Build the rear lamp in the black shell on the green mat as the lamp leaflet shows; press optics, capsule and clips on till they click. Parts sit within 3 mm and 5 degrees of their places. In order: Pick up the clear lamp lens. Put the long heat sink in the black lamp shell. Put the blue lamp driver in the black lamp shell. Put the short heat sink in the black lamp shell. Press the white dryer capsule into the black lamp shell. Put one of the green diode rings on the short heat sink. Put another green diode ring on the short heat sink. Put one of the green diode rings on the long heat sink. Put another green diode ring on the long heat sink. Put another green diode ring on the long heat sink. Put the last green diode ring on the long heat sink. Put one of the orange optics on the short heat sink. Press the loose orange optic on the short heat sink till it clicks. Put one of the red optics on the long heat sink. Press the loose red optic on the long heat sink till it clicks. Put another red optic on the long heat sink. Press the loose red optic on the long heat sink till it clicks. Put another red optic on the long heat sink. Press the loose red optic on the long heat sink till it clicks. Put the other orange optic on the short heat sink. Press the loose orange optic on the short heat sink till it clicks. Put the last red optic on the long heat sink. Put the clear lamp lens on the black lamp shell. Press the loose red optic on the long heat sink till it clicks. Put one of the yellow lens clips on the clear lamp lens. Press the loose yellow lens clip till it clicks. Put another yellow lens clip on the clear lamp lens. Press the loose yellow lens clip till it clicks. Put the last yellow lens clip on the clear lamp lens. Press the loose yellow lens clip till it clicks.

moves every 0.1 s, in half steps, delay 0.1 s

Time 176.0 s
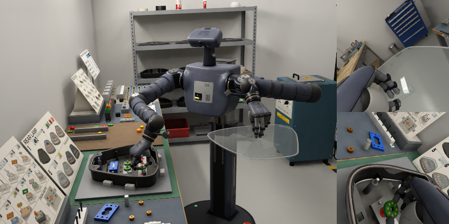C517 R462671594500600500418500442018t517521607i518564608m506544565r490542558l478541553e454616684 L586624574503598482484519597007t515465624i523442625m506443626r490457556l478458551e658597625

R498512504
R498514501
R498518501t500502499
R500520500
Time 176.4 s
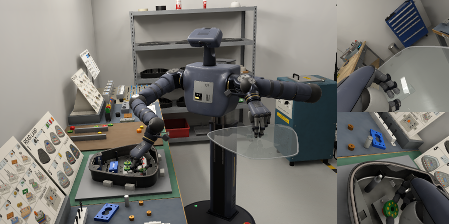C517 R462674594500600500418500443018t517521607i518564607m506544565r490542558l478541553e454617685 L586624574503598482484519597007t515465624i523442625m506443626r490457556l478458551e658597625

R500518500
R501510502
hold
Lt502481493m499510495
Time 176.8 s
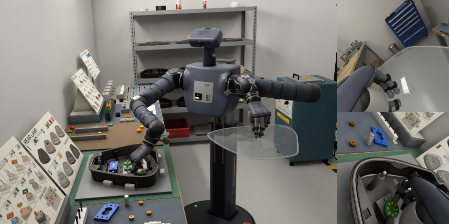C517 R462676594500600500418500442018t517521606i518564608m506544565r490542558l478541553e455619685 L586624574503598482484519597007t515465624i523442625m506443626r490457556l478458551e658597625

R498500501
Rt499501500i500497499
Rt500501500i500499500
Rt500499500i500501500
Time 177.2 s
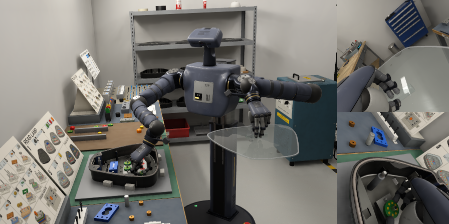C517 R462676594500600500418500442018t517521607i518564608m506544565r490542558l478541553e454619685 L586624574503598482484519597007t515465624i523442625m505443626r490457556l478458551e658597625

Rt500498500i500502500
Rt499496500i500503500
Rt498496501i500504500
Rt499496501i499510500m500499504r500498503l500499502
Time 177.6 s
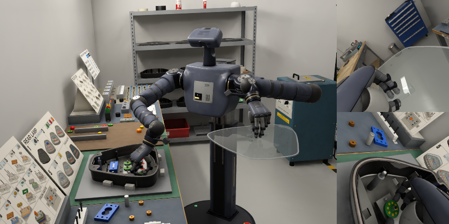C517 R462676594500600500418500442023t516518607i518568608m506544565r490542558l478541553e454619685 L586624574503598482484519597007t515465624i523442625m505443626r490457556l478458551e658597625

Rt501499500m500500506r500499505l501498503
Rt500501499m500500506l501497503
Rt501502499m500500505r500500504l501498503
R500496503r500500502l500500502
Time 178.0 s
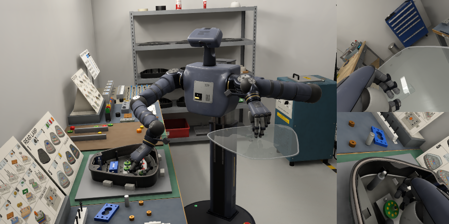C517 R462676594500600500418500442028t516517607i517576608m506544572r490541563l479538556e454619685 L586624574503598482484519597007t515465624i523442625m505443626r490457556l478458551e658597625

R500476503m500500502r500500502l500500501
R495452507r500500502l500500501e485472505
R484436522m500500501l500500501e469462516
R470434539
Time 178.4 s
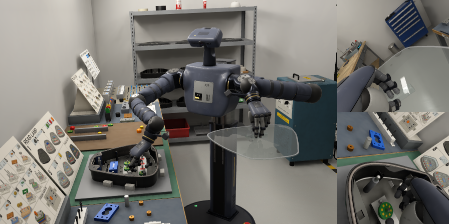C517 R460666597500600500418500442027t516518606i517576608m506543574r490541566l479538558e451614686 L586624574503598482484519597007t515465624i523442625m505443626r490457556l478458551e658596625

R453448559l500501501
R439468576
R434486586502502499500
R434496586502504499500e445494583
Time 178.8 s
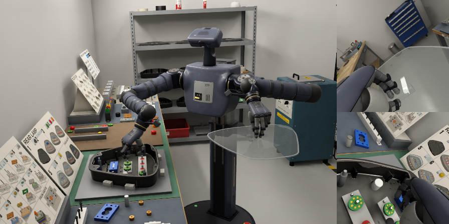C517 R449660611500600500418500443027t516518606i517576608m506543574r490541566l478539559e438611701 L586624574503598482484519597007t515465624i523442625m505443626r490457556l478458551e658596625

R434500586500506500500e450492586
R434500586500506500500e457494588
R434500586e464498590
R433500585500504500500e469494590
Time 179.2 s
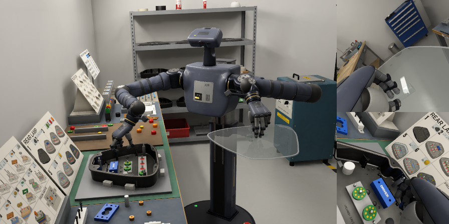C517 R433660631500600500416500446027t516518606i517576608m506543574r490541566l478539559e428610720 L586624574503598482484519597007t515465624i523442625m505443626r490457556l478458551e658596625

R432500586500506500500
R433498585502506499500
R434500586502506499500
R434500586500504500500
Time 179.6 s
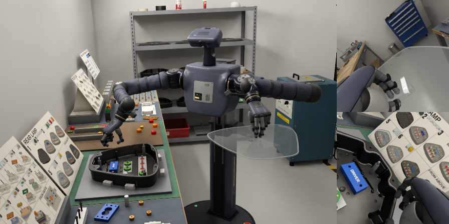C517 R420660647500600500414500450027t516518606i517576608m506543574r490541566l478539559e424609740 L586624574503598482484519597007t515465624i523442625m505443626r490457556l478458551e658596625

R434500586500504500500e498486589
R434500586500506500500e502482585
R434500586500506500500e508484586
R433500585500504500500e513488582
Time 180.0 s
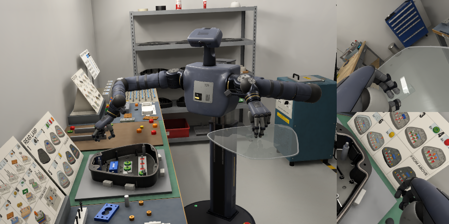C517 R405660666500600500412500453027t516518606i517576608m506543574r490541566l478539559e424606759 L586624574503598482484519597007t515465624i523442625m505443626r490457556l478458551e658596625

R433502585500504500500e516486576
R433504587500506500500
R433504587500506500500
R434504586500506500500
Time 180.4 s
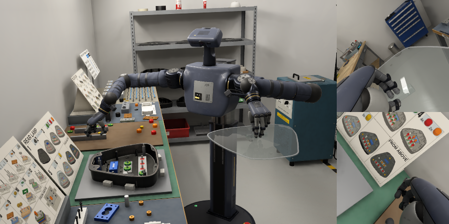C517 R391661684500600500410500456027t516518606i517576608m506543574r490541566l478539559e428603775 L586624574503598482484519597007t515465624i523442625m505443626r490457556l478458551e658596625

R433504585500506500500
R433504585500504500500
R434504586500504500500
R434504586501506502500
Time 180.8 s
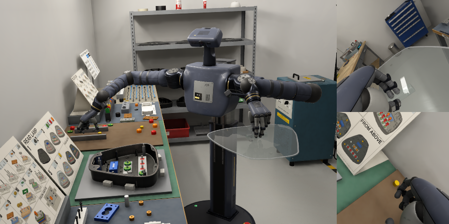C517 R374662705500600500408500460027t516518606i517576608m506543574r490541566l478539559e432601785 L586624574503598482484519597007t515465624i523442625m505443626r490457556l478458551e658596625

R434504586501506502500
R434506586500506500500
R433506585500506500500
R433506585500504500500
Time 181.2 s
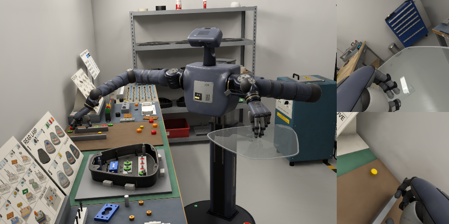C517 R360663723500600500407501464027t516518606i517576608m506543574r490541566l478539559e435599791 L586624574503598482484519597007t515465624i523442625m505443626r490457556l478458551e658596625

R434504586498504501500
R434504586
R434504586
R435504583
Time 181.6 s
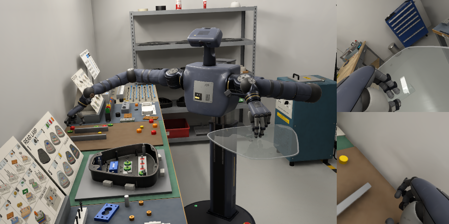C517 R347664739500600499406500465027t516518606i517576608m506543574r490541566l478539559e436599791 L586624574503598482484519597007t515465624i523442625m505443626r490457556l478458551e658596625

R439504576
R446504568
R458504555
R470502542
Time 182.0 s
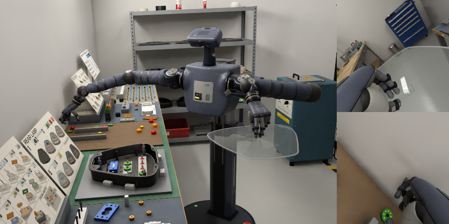C517 R335665755500600499406500465027t516518606i517576608m506543574r490541566l478539559e433602786 L586624574503598482484519597007t515465624i523442625m505443626r490457556l478458551e658596625

R483500523
hold
Ri499502499
Ri498502499
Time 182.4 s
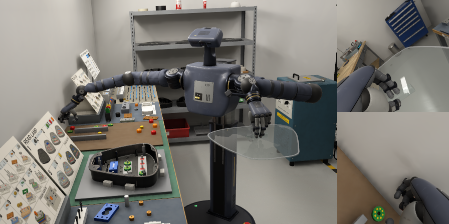C517 R334665756500600500407499464026t516518606i517574608m506543574r490541566l478539559e432602784 L586624574503598482484519597007t515465624i523442625m505443626r490457556l478458551e658596625

R497504503t500501500i498501499
R498524504502504499500
R501546504
R501562502i499502500
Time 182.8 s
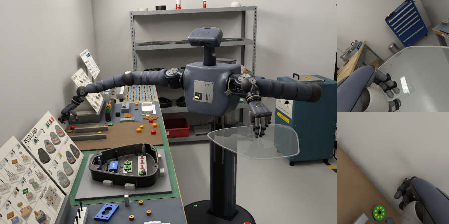C517 R334671757499600500406499466025t516519606i516575607m506543574r490541566l478539559e432603784 L586624574503598482484519597007t515465624i523442625m505443626r490457556l478458551e658596625

R500564500500502497500
R500554500
R500540500i499501501
R498522501
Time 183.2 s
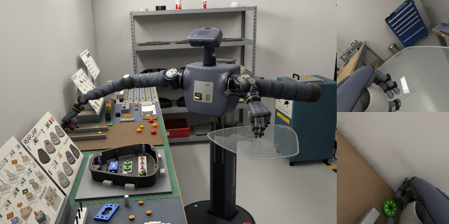C517 R334681757500600500406500466025t516519606i516575608m506543574r490541566l478539559e431608780 L586624574503598482484519597007t515465624i523442625m505443626r490457556l478458551e658596625

hold
Ri499500500
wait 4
Rt500503500i500497500
Rt500504500i500495500
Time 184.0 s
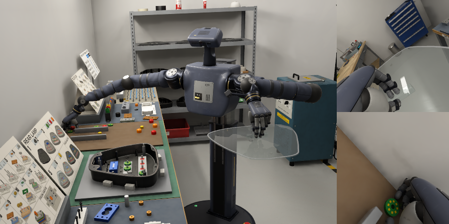C517 R334681757500600500406500466025t516519606i516575608m506543574r490541566l478539559e430608780 L586624574503598482484519597007t515465624i523442625m505443626r490457556l478458551e658596625

hold
Rt500502500i500495500
Ri500495500
Rt501503500i501495500
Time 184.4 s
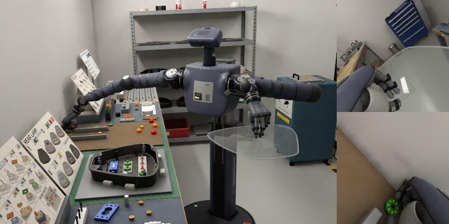C517 R334681756500600500406500466019t516523607i517569607m506543574r490541566l478539559e430608780 L586624574503598482484519597007t515465624i523442625m505443626r490457556l478458551e658596625

Rt501502500i500500501
Rt500501499i500498499
Rt500504498i501495498m500500497r500500497l501501498
Rt500506498i501493497
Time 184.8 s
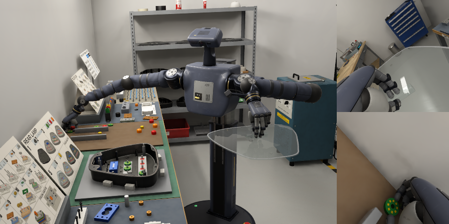C517 R334681757500600500406500466017t517524606i517568607m506543574r490541566l478539559e430608780 L586624574503598482484519597007t515465624i523442625m505443626r490457556l478458551e658596625

R500498500m500500497r500500497l501501497
R501480502t500507498i501492498m500500497r500500497
R501456502498498501500m500500497l500500498
R506432495m500500497r500500497l500500498
